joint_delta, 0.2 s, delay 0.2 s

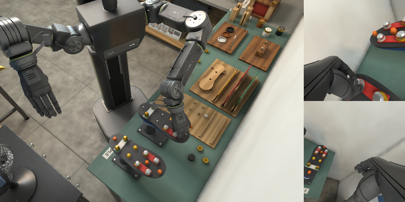R joints 6 122 24 100 -64 75 -158, 434 -368 476, 0 0 -100, 100 0 0, 81, tips 13 -10 103, 18 89 104, 3 90 105, -11 90 102, -24 88 86. L joints 109 11 -116 80 77 -56 72, 620 -16 199, 0 0 -100, -100 10 0, 4, tips 16 -28 104, 13 -51 104, 6 -38 53, -8 -36 48, -18 -35 44. Torso joints 662. Base. Camera 891 -315 1015, -47 30 -83, 52 85 2

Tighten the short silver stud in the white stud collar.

R500500500500500499500500 L486534518506522561360496t501464478i508534478m500500500r500500500l500500499 B500500500
